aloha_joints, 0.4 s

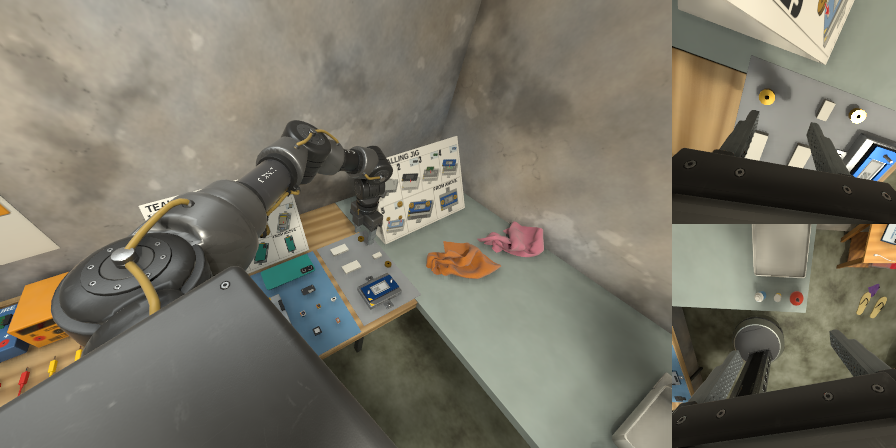R joints -23 145 26 110 -60 42 146, 460 -386 447, 0 0 -100, 0 -100 0, 110. L joints 84 35 -117 56 -62 12 106, 606 433 63, 0 0 -100, -16 -99 0, 61. Torso joints 815. Base. Head 46 44. Camera 107 59 712, 50 52 -70, 72 -70 0
[1.463, 0.617, -2.034, 0.977, -1.076, 0.212, 1.846, 0.56, -0.406, 2.528, 0.452, 1.913, -1.053, 0.728, 2.540, 1.00, 0.815, 0.000, 0.000, 0.000, 0.801, 0.769]

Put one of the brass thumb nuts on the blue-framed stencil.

[1.426, 0.552, -2.081, 0.747, -1.055, 0.322, 1.744, 0.56, -0.405, 2.528, 0.453, 1.915, -1.054, 0.728, 2.541, 1.00, 0.815, 0.000, 0.000, 0.000, 0.801, 0.769]
